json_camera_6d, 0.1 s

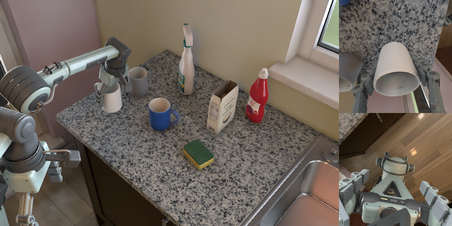R -254 193 718, 0 72 70, -7 70 -71, 116. L -212 -59 1222, -24 54 81, -66 52 -54, 74. Camera 1781, 0 -72 -70
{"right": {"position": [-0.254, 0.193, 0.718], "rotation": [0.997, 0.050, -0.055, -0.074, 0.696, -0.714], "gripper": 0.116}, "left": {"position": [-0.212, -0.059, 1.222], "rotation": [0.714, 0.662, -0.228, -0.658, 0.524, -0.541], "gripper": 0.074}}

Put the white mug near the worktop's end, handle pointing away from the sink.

{"right": {"position": [-0.254, 0.194, 0.717], "rotation": [0.997, 0.049, -0.055, -0.074, 0.697, -0.714], "gripper": 0.116}, "left": {"position": [-0.215, -0.061, 1.224], "rotation": [0.701, 0.674, -0.233, -0.672, 0.514, -0.532], "gripper": 0.064}}
